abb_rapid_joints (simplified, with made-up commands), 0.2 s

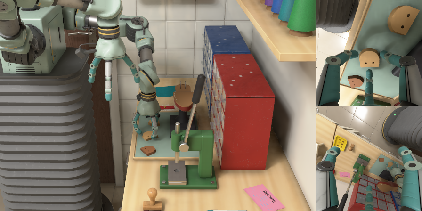R joints -10 133 12 114 -76 87 91, 372 -382 380, 0 0 -100, 0 100 0, 142, tips 0 -82 147, 71 41 147, -71 41 147. L joints 84 -2 -114 81 -114 77 120, 460 -72 33, 0 0 -100, 54 84 0, 60, tips 0 38 147, 33 -19 147, -33 -19 147. Torso joints 373. Base. Camera 544 -1474 868, -3 89 -46, 100 3 -1
T_ROB_R: MoveAbsJ [-10.0,133.0,11.9,113.7,-76.1,86.8,91.0], v10, fine, tool0;
T_ROB_R: g_MoveTo 142.1;
T_ROB_R: Set_thumb [0.0,-81.8,146.7];
T_ROB_R: Set_index [70.7,40.8,146.7];
T_ROB_R: Set_middle [-70.7,40.8,146.7];
T_ROB_L: MoveAbsJ [84.4,-1.9,-114.4,80.7,-113.8,77.0,120.2], v10, fine, tool0;
T_ROB_L: g_MoveTo 59.6;
T_ROB_L: Set_thumb [0.0,38.0,146.8];
T_ROB_L: Set_index [32.7,-18.9,146.9];
T_ROB_L: Set_middle [-32.7,-18.9,146.9];
Set_torso [372.7];
Set_base [0.0,0.0,0.0];

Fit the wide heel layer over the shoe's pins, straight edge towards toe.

T_ROB_L: MoveAbsJ [83.2,-2.2,-114.8,79.6,-114.3,76.3,120.1], v50, fine, tool0;
T_ROB_L: Set_thumb [0.0,38.0,147.0];
T_ROB_L: Set_index [32.9,-19.2,146.9];
T_ROB_L: Set_middle [-32.9,-19.1,146.9];
Set_base [0.0,-0.2,0.0];
